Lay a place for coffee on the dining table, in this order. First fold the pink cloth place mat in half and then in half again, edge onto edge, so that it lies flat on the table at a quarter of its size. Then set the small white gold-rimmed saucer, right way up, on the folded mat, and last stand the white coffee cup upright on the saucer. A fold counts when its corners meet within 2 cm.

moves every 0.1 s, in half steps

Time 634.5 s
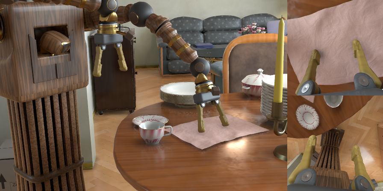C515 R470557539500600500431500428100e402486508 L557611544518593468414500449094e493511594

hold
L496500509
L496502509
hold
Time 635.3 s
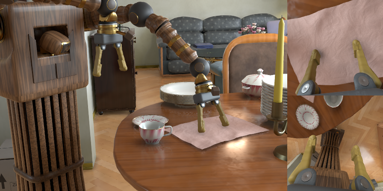C515 R470557539500600500431500428100e402486508 L557611544519593468414500449092e493511594

L496502509500500500490
L496504509500500500496
hold
hold
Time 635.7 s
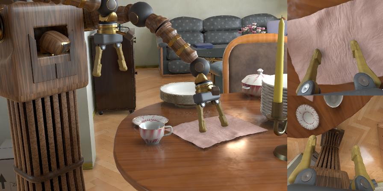C515 R470557539500600500431500428100e402486508 L557611544519593468414500449084e493511594

hold
hold
hold
hold
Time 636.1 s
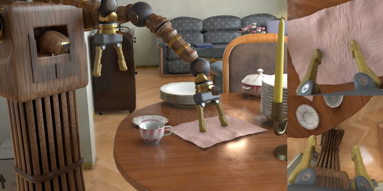C515 R470557539500600500431500428100e402486508 L557611544519593468414500449082e493511594

hold
hold
L496504509500498500490
L496504509500498500490
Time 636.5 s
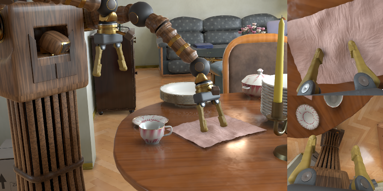C515 R470557539500600500431500428100e402486508 L557611544519593468414500449072e493511594

L496506509500500500493
hold
hold
hold
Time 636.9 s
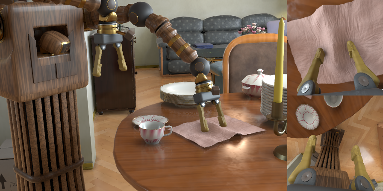C515 R470557539500600500431500428100e402486508 L557611544519593468414500449066e493511594

hold
hold
L494506511500498500490
L494506511500498500490
